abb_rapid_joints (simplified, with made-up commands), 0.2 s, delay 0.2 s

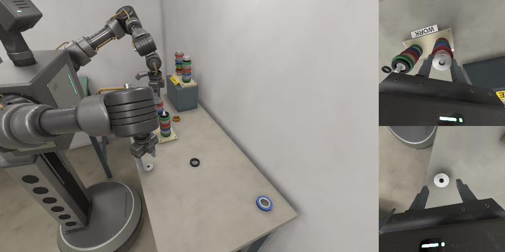R joints 107 24 -120 129 -63 -2 -123, 404 -181 61, 0 0 -100, 72 69 0, 68. L joints 119 19 -114 109 -68 21 161, 491 141 178, 0 0 -100, 31 95 0, 42. Torso joints 698. Base. Camera 457 -729 667, 19 76 -62, 97 -23 1
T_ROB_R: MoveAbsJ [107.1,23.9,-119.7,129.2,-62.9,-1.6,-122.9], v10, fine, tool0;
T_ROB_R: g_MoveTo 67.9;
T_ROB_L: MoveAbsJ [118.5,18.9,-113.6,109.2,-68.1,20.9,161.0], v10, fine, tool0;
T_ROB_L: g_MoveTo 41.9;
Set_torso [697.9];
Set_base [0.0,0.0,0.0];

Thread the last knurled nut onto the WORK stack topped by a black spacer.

T_ROB_R: MoveAbsJ [106.2,23.8,-120.1,128.6,-62.7,-2.5,-123.4], v40, fine, tool0;
T_ROB_R: g_MoveTo 60.9;
T_ROB_L: MoveAbsJ [119.4,18.5,-115.4,109.3,-66.2,21.2,150.8], v40, fine, tool0;
T_ROB_L: g_MoveTo 38.0;
Set_torso [696.7];
